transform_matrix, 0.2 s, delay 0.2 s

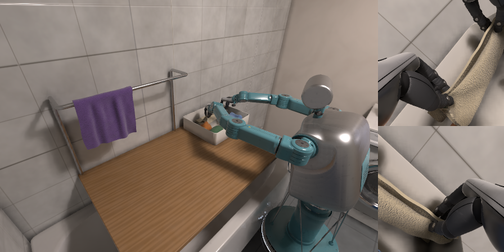R 821 -109 94, 37 0 -93, 93 -1 37, 3, tips 15 33 125, 22 50 126, 4 51 126. L 816 70 94, 33 -15 -93, -84 40 -37, 3, tips 16 -34 126, 21 -53 126, 3 -51 126. Base. Camera -30 1033 762, 64 -58 -51, -68 -74 -1
right matrix: 0.008 0.930 0.367 0.821 1.000 -0.008 -0.004 -0.109 0.000 0.367 -0.930 0.094; gripper: 0.003; thumb: 0.015 0.033 0.125; index: 0.022 0.050 0.126; middle: 0.004 0.051 0.126
left matrix: -0.429 -0.840 0.333 0.816 -0.903 0.402 -0.150 0.070 -0.008 -0.365 -0.931 0.094; gripper: 0.003; thumb: 0.016 -0.034 0.126; index: 0.021 -0.053 0.126; middle: 0.003 -0.051 0.126
base: 0.000 0.000 0.000

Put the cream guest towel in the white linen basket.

right matrix: 0.009 0.988 0.152 0.797 1.000 -0.008 -0.003 -0.109 -0.001 0.152 -0.988 0.066; gripper: 0.000; thumb: 0.016 0.048 0.120; index: 0.020 0.042 0.122; middle: 0.004 0.046 0.123
left matrix: -0.420 -0.900 0.120 0.794 -0.904 0.403 -0.146 0.071 0.083 -0.169 -0.982 0.066; gripper: 0.000; thumb: 0.016 -0.050 0.120; index: 0.020 -0.044 0.122; middle: 0.004 -0.044 0.123
